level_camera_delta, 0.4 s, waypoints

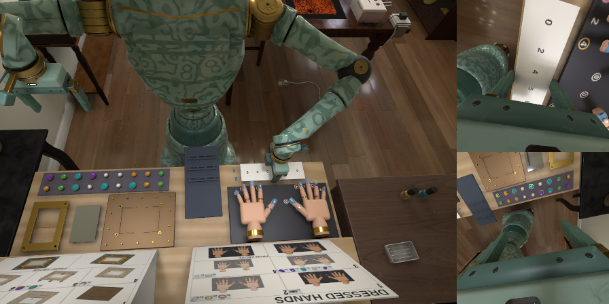R -390 540 407, 1 100 1, -100 1 -6, 110. L 213 881 395, 0 100 0, 6 0 -100, 70. Base. Camera 1682, 5 88 47, 100 -5 0

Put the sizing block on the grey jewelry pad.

R500500500 L488440509500496500492 B500500500
